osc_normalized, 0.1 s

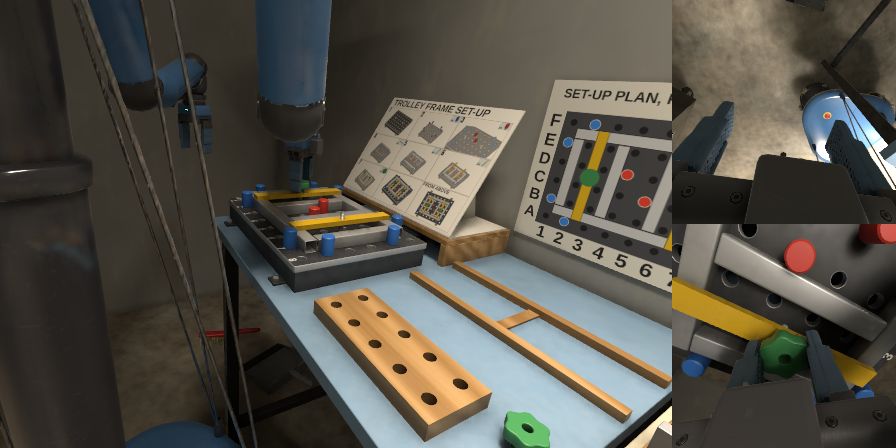R 430 42 106, 0 0 -100, -97 -24 0, 43. L 433 464 132, 0 0 -100, 0 -100 0, 94. Base. Camera -244 -519 331, 78 52 -34, 58 -81 9

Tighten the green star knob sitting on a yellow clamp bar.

[0.000, 0.000, 0.000, 0.000, 0.000, -0.356, 0.30, 0.000, 0.000, 0.000, 0.000, 0.000, 0.000, -1.00, 0.000, 0.000, 0.000]
